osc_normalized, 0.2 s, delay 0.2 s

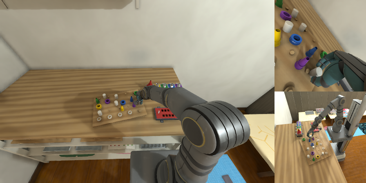R 462 126 36, 0 0 -100, 95 30 0, 27, tips 12 20 104, 20 59 105, 5 59 105. Base. Camera 20 157 583, 70 -2 -72, -3 -100 0

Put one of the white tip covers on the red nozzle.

[0.000, 0.000, 0.000, 0.000, 0.000, 0.000, 0.63, 0.000, 0.016, 0.000, 0.000, -0.009, 0.000, 0.000, -0.009, 0.000, 0.000, 0.000, 0.000]
